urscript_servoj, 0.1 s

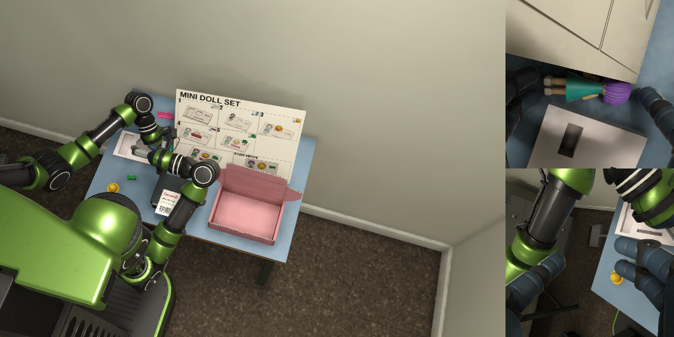R joints 21 -5 128 100 -108 94, 422 -119 1059, 33 75 -58, 37 -67 -65, 44, tips 0 -31 146, 12 30 147, -12 30 147. L joints -27 30 61 42 -106 42, 541 -138 824, 12 -35 -93, -96 -28 -1, 88, tips 0 53 146, 12 -52 147, -12 -52 147. Torso joints 626. Base. Camera -129 -522 2477, 38 5 -92, 27 -96 6
servoj([0.3634, -0.0903, 2.2303, 1.7388, -1.8776, 1.6458]) # right
rq_move(167) # right
set_thumb([0.000, -0.031, 0.146]) # right
set_index([0.012, 0.030, 0.147]) # right
set_middle([-0.012, 0.030, 0.147]) # right
servoj([-0.4780, 0.5253, 1.0688, 0.7339, -1.8509, 0.7359]) # left
rq_move(76) # left
set_thumb([0.000, 0.053, 0.146]) # left
set_index([0.012, -0.052, 0.147]) # left
set_middle([-0.012, -0.052, 0.147]) # left
set_torso([0.626])
set_base([0.000, 0.000, 0.0000])

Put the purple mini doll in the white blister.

rq_move(166) # right
servoj([-0.4786, 0.5287, 1.0541, 0.7317, -1.8398, 0.7277]) # left
set_base([0.000, 0.000, 0.0002])
